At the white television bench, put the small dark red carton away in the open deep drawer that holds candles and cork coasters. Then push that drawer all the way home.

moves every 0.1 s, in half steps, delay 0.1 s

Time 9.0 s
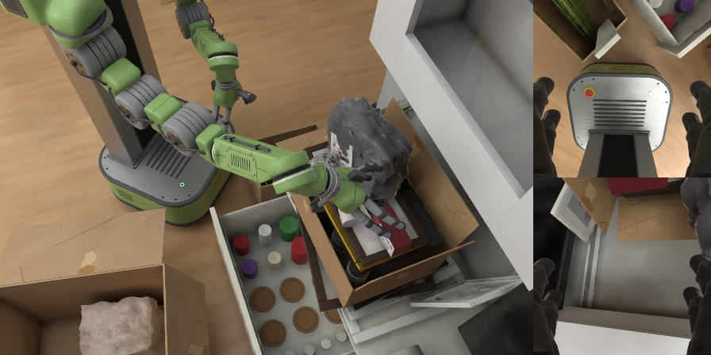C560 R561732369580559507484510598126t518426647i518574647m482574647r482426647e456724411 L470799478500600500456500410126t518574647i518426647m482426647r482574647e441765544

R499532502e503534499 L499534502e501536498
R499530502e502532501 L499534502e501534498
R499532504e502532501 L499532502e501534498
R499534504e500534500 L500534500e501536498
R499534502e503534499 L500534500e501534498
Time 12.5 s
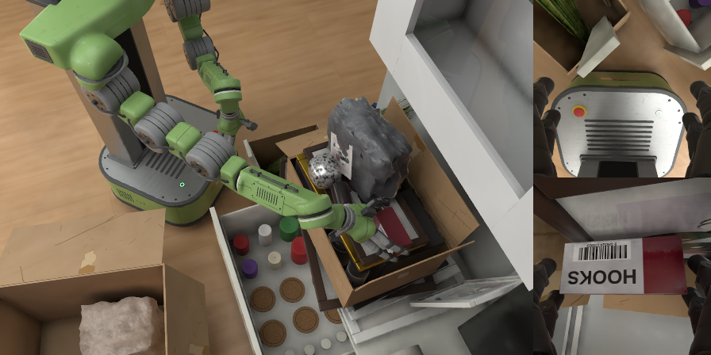C560 R577782374580559508483510598126t518428647i518572646m482572646r482428646e464754413 L470831478500600500456500410126t518574647i518426647m482426647r482574647e442796544

hold
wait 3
R499498502
R500498500
hold
hold
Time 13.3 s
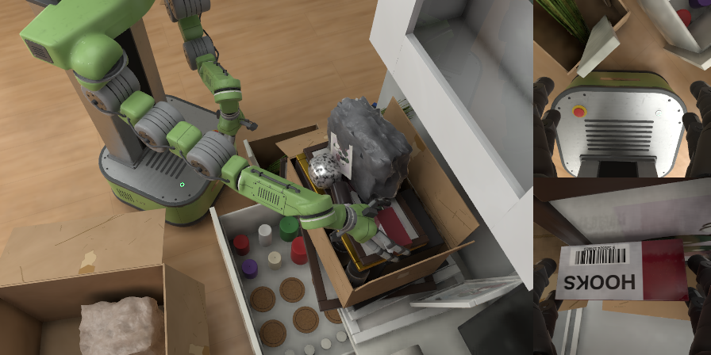C560 R578782374580559508483511598126t518428647i518572646m482572646r482428646e464753413 L470831478500600500456500410126t518574647i518426647m482426647r482574647e442796544

hold
Rt500505500i500494500m500494500r500506500
hold
Rt500505500i500495500m500495500r500505500
Rt500503500i500495500m500495500r500505500
Rt500502500i500495500m500495500r500505500
Rt500502500i500495500m500495500r500505500
Rt500498500i500495500m500501500r500501500
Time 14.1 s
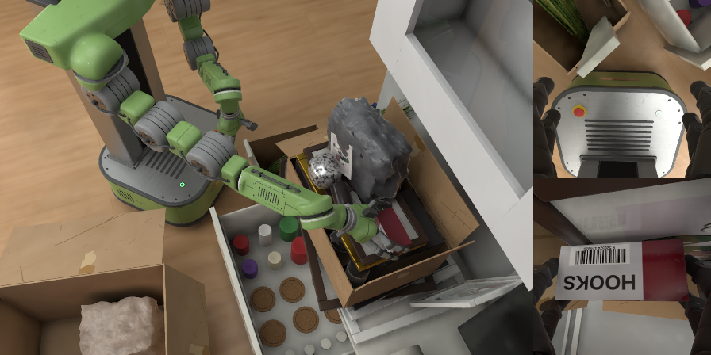C560 R578783374580559508483511598111t518435647i518561647m482563646r482438646e464753413 L470831478500600500456500410126t518574647i518426647m482426647r482574647e442796544

Rt500501501i500498501m500497501r500502501
Rt500505501i500493501m500491502r500508501
Rt500510502i500487502m500485502r500515502
Rt500511502i500484502m500483502r500517502
Ri500484502m500483502
R493486502t500509501
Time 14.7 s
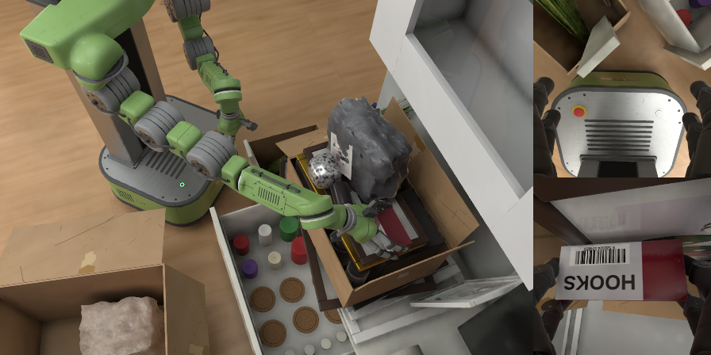C560 R578782374580559508483510598106t518437647i518559647m482561647r482440647e464753413 L470831478500600500456500410126t518574647i518426647m482426647r482574647e442796544

R487468499i500485501
R480448496497500501500
R467434491497498503500
R449434487493496508500 L489498506498502499500
R427442482488492515500 L473496513498508499500
